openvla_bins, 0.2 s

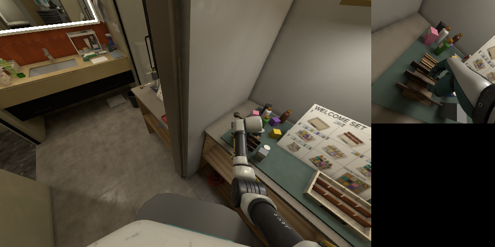R 395 73 780, 1 66 75, 77 -48 41, 20, tips 15 29 124, 24 64 125, 7 64 125, -10 40 66, -22 39 60. Base. Camera 717, 0 -66 -75

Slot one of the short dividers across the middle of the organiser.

128 137 138 128 128 128 53 128 128 128 128 128 128 128 128 128 128 128 128 128 128 128 128 128 128
